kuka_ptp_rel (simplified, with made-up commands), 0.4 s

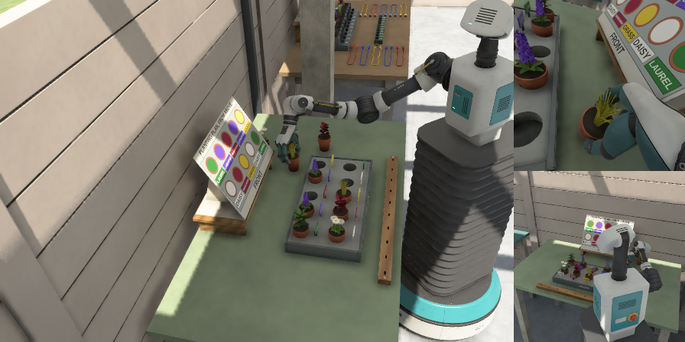R joints 43 30 69 57 -86 -19, 590 -364 18, -11 32 -94, 94 34 0, 53, tips 15 13 124, 23 80 125, 7 81 125, -10 40 63, -21 39 56. Torso joints 342. Base. Camera 1284 1035 1161, -28 -74 -61, -90 42 -9

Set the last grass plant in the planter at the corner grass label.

PTP_REL {A1 -3.40, A2 2.07, A3 14.26, A4 2.23, A5 -4.94, A6 10.27}
GRIP(37.2)
SET_ring({ring_x 0.1, ring_y 0.0, ring_z -2.7})
SET_little({little_x -0.4, little_y -0.2, little_z -1.5})
